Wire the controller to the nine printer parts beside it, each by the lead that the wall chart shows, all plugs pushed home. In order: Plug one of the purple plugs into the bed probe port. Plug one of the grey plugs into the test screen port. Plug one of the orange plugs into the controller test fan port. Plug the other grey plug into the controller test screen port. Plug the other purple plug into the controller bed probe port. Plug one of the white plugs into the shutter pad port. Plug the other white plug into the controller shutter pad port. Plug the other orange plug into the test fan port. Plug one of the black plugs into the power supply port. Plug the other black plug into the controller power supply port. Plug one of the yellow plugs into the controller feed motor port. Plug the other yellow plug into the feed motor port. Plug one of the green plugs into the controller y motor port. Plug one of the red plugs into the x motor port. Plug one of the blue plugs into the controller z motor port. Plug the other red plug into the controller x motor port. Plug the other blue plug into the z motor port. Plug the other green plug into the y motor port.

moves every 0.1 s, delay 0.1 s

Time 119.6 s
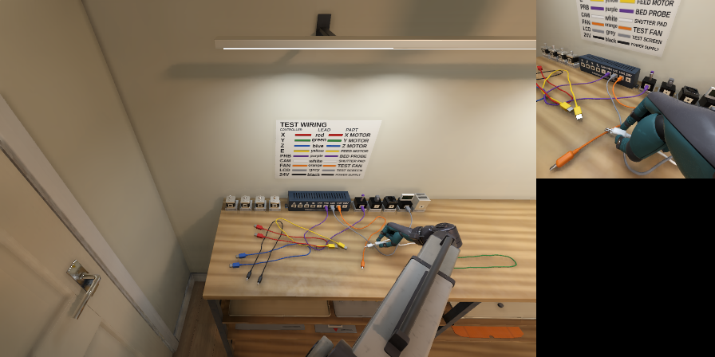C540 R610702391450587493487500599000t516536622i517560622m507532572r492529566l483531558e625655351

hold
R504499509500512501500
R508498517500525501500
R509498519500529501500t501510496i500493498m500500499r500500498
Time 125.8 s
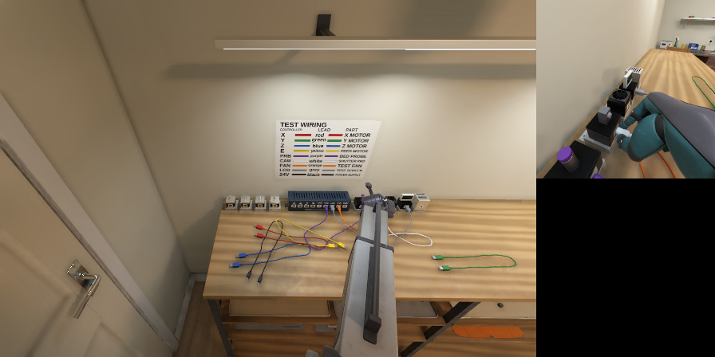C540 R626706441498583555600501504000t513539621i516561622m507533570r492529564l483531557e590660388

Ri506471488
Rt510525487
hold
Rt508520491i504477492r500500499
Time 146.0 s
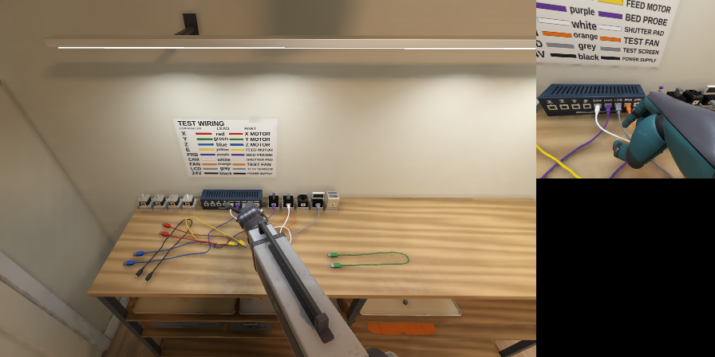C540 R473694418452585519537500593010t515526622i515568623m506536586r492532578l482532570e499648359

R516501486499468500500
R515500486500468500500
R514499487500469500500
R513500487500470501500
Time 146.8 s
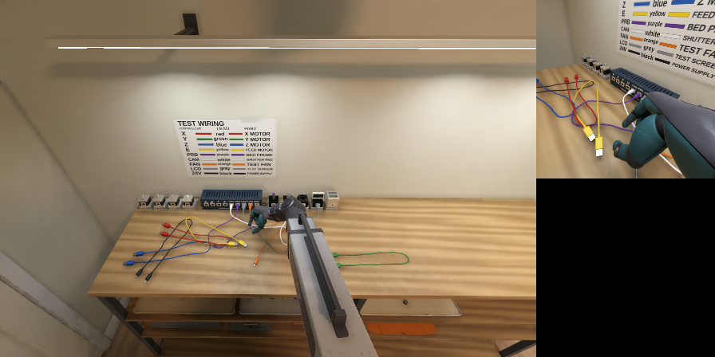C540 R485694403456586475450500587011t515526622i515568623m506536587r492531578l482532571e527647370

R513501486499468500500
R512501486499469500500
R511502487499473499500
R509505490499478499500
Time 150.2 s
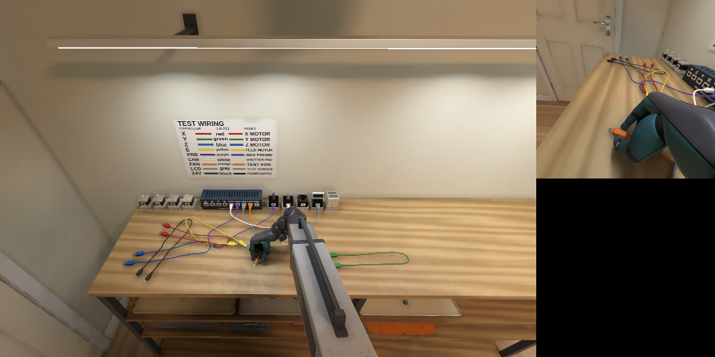C540 R490712379484586452405500532000t517533622i516561622m506536587r492531578l482532571e528662375

R499500500t498504500i499503501
R499499500t498505500i500499500
R500496501i501496499
R500493501i501495499
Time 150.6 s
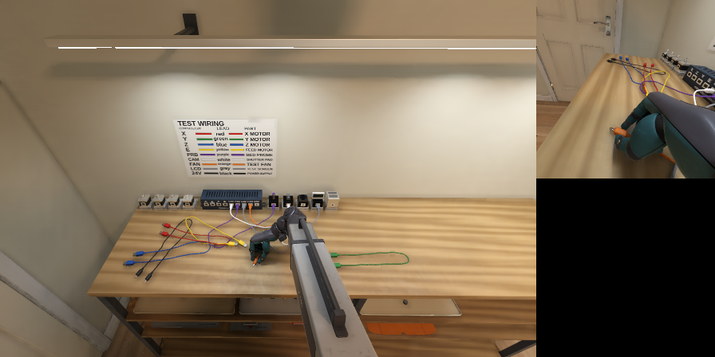C540 R490711379484586452405500532000t515537623i516563622m506536587r492531578l482532571e528661374

R500489501t501507497i501494499m500500499r500500499l501500499
R500487501t502514494i502489497m500498496r500499496l501499497
R500485501t503519491i503483495l502499496
R500484501t502517492m500498496r500499496l502499496
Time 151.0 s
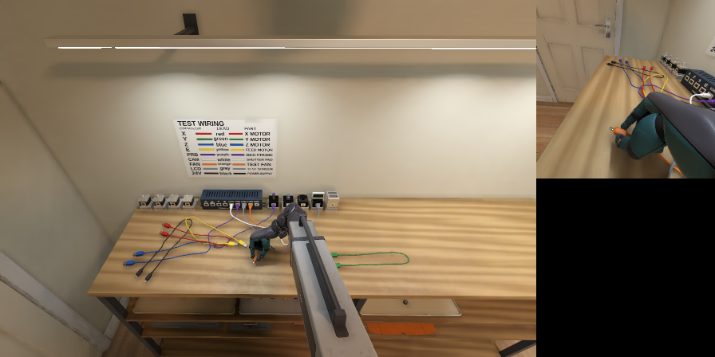C540 R490707379484587452405500532000t516539622i516562622m506535585r492531576l482532569e528658374

R500486500i502482495m500498496r500499496l502500496
R501491500m500498496r500499496l501499496
R501495501m501499496r500499496l501499496
Ri502484495m501499496r500499496l501499496
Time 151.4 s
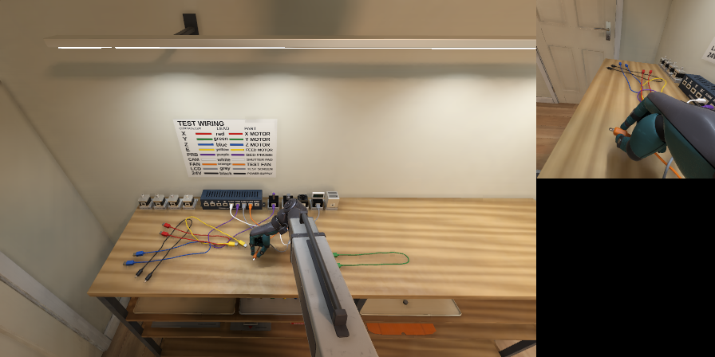C540 R490701379484587452405500532000t516538622i516560622m506533581r492530572l483531563e528653374

Rt503518493m501499496r500499496l501500497
Ri502485496m500499496r500499496l500500498
Rm500499496r500499496l500500498
Rm500499496r500500496l500501498
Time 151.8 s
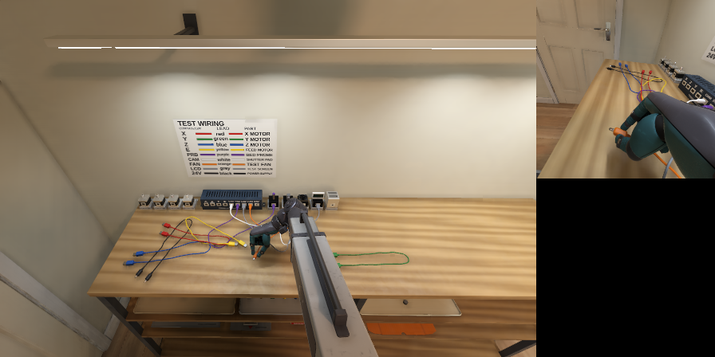C540 R490701379484586452405500532000t516537622i516560622m507532576r492529568l483530559e528653374

hold
R504498507502506499500m500500497r500500497l500501499
R512493517507517496500
R518490524510525495500
R519490525508527495500m500501498r500501498
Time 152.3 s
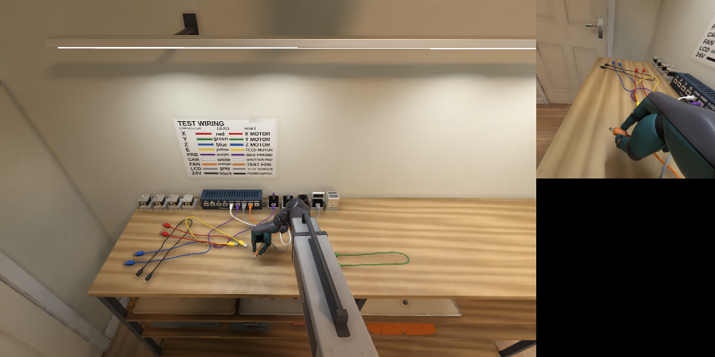C540 R492700383481589458409501542000t516537622i516560622m507532572r492528565l483531557e530651371

R519490527505528496500
R520491528504529497500
R521491528503530498500
R520492526501529498500
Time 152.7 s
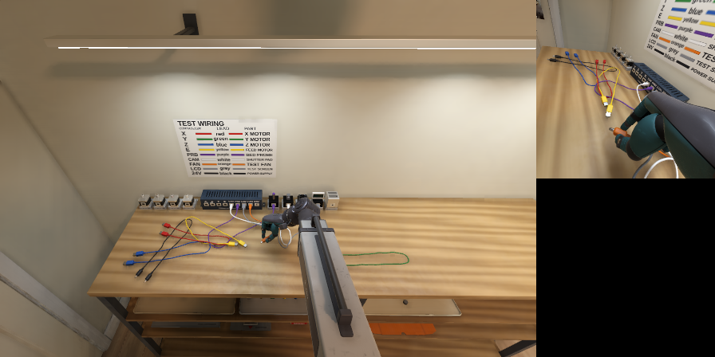C540 R500696395473593476434501575000t516537622i516560622m507533570r492529564l483531556e535645365

R519493525501529499500
R520494526501530499500
R521495525500531500500
R520496523500532500500
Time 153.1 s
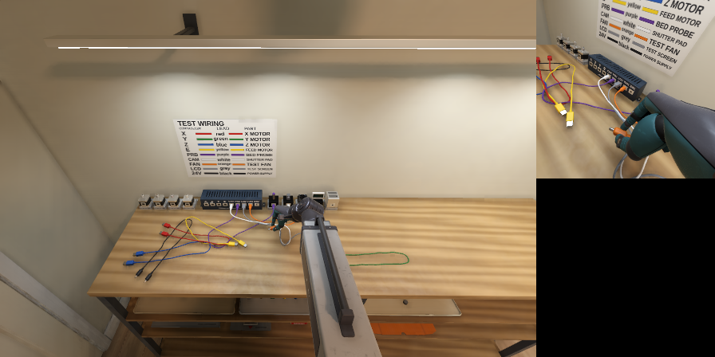C540 R508693406467594490472501596000t516537622i516560622m507533570r492529564l483531556e537642362

R520497521501531499500
R518498519501529499500
R518500518500529499500
R519501517500530499500
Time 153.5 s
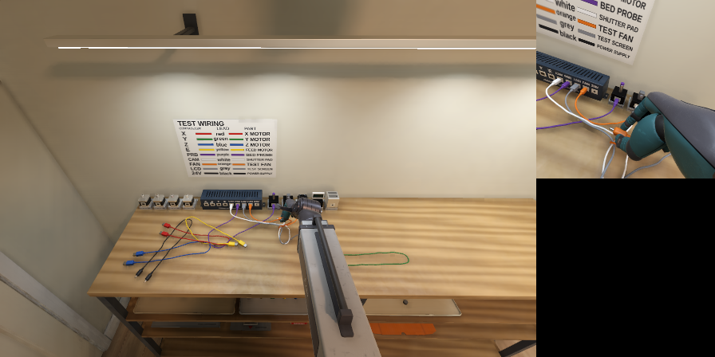C540 R517691417466594507522501598000t516537622i516560622m507533570r492529564l483531556e533641362

R519502516500530499500
R517504514500529499500
R517505513501529499500
R519505513501531499500
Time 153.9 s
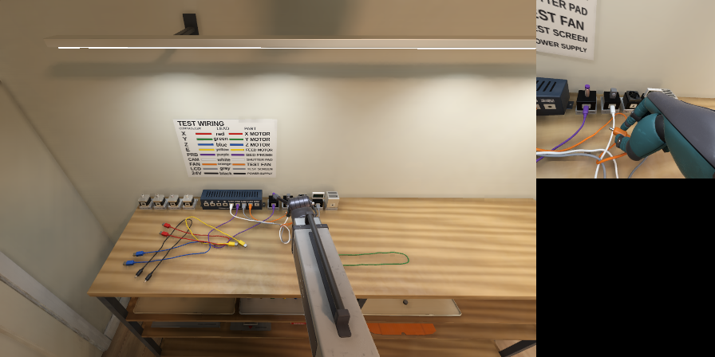C540 R524692423471594519556501583000t516537622i516560622m507533570r492529564l483531556e529642365

R519506513501532500500
R519508512502532501500
R519509510504531501500
R517509508506528501500
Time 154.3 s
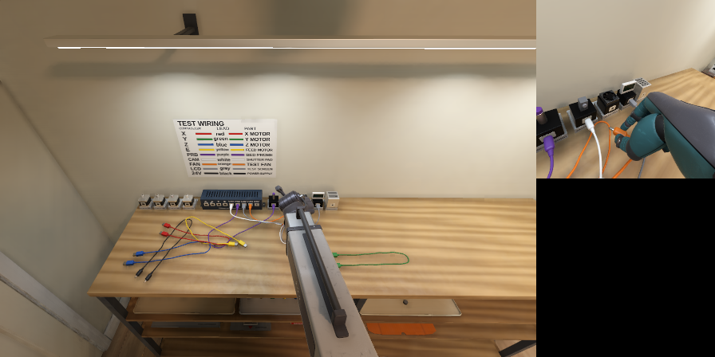C540 R533695428481593532587501549000t517537622i516560622m507533570r492529564l483531556e524644372

R514509507507524501500
R512511508508521501500
R509512510507516501500
R505513510504509500500
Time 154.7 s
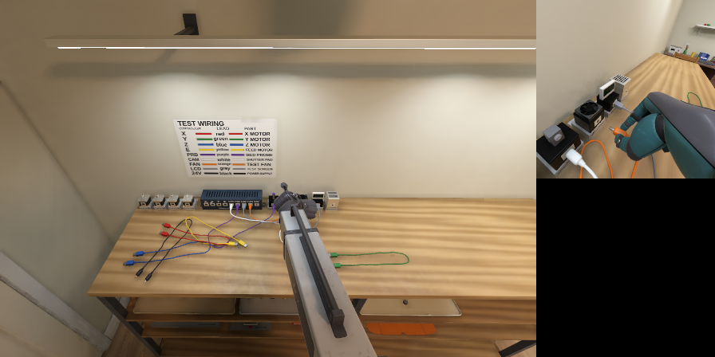C540 R540699432493588546599500514000t517537622i516560622m507533570r492529564l483531556e520650378

R502512511
R501510511
R501508508500500500500
R500504504
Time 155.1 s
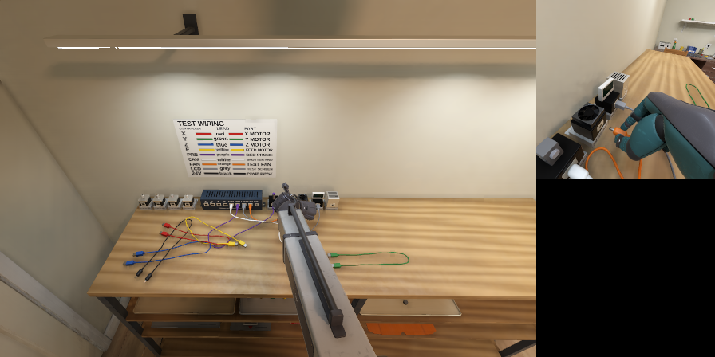C540 R541703437497587550600500506000t517537622i516560622m507533570r492529564l483531556e519655384

R500501502
hold
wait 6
R501501504
R501501508
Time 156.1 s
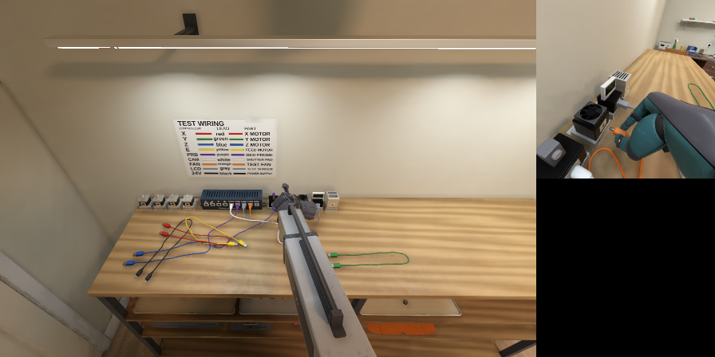C540 R541704438497587550600500506000t517537622i516560622m507533570r492529564l483531556e519656385

R501501508
R501500506
R500500504
R500500504
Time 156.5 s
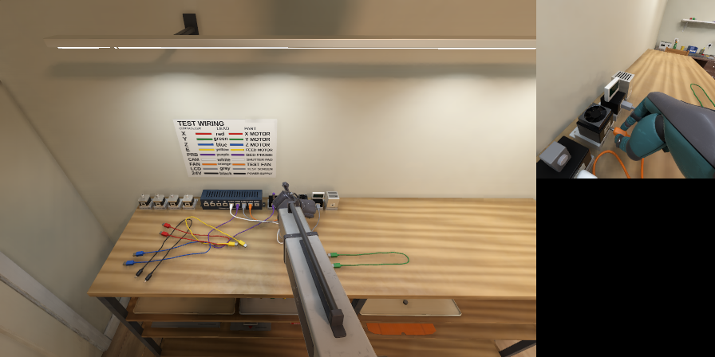C540 R541705441497587550600500506000t517537622i516560622m507533570r492529564l483531556e520656387

R500500504
R500500504
hold
hold
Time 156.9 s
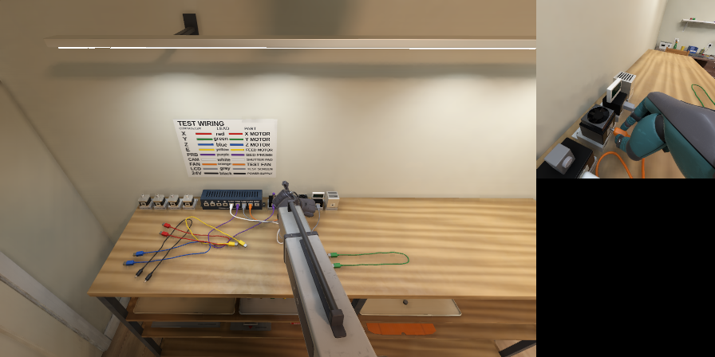C540 R541704442497587550600500506000t516537622i516560622m507533570r492529564l483531556e519656389

Ri502487496
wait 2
R500501504
R500501506
R500501507
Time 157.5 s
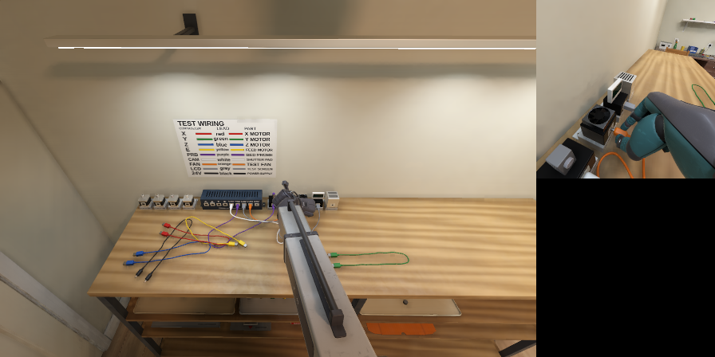C540 R541704442497587550600500506000t515537622i516560622m507533570r492529564l483531556e519656389

R499502507
R499502508
R498502509t505518492i502486496
R498503510
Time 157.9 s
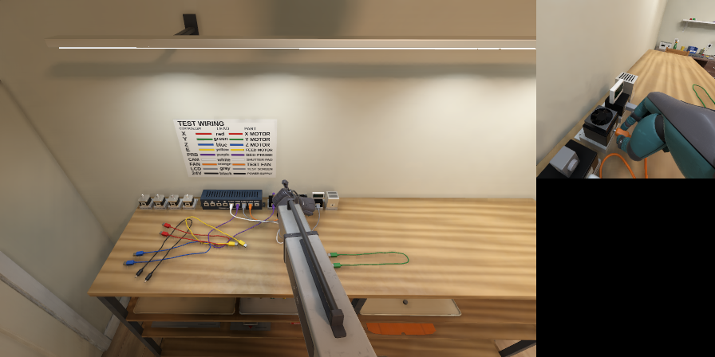C540 R541704444497587550600500506000t513538622i516560622m507533570r492529564l483531556e519656391

R499503509t507519491i503485495
hold
Rt505518492i503482494
Rt505525487i504473489
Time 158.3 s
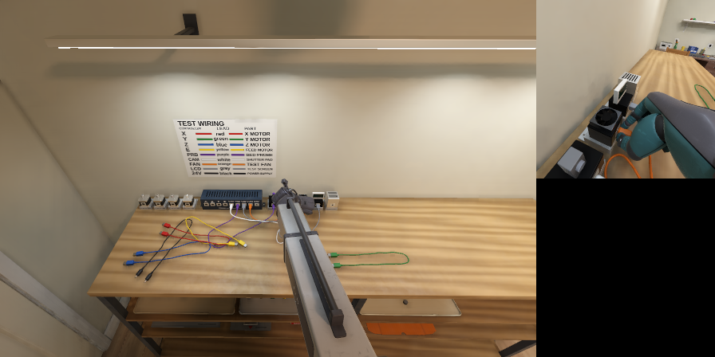C540 R541705446497587550600500506000t516540621i517561622m507533570r492529564l483531556e519657392

R500501504t506527485i505470488
Rt507528484i506469487
hold
hold
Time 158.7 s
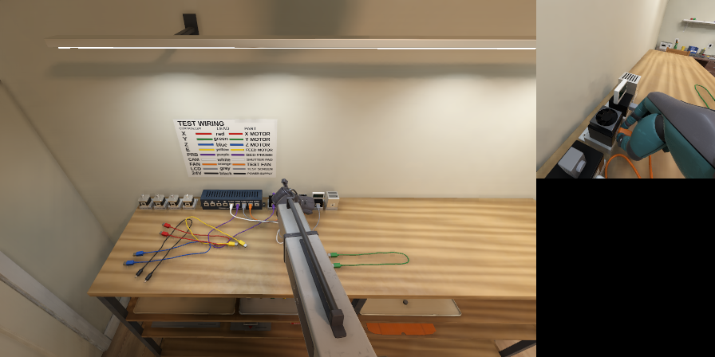C540 R541705446497587550600500506000t515540621i516561622m507533570r492529564l483531556e519657393

R500502503t505522490i504476492
R500501502t501508497i501492498
R501501500t500499500i499500500r500500499
R502499499i498501500r500500501
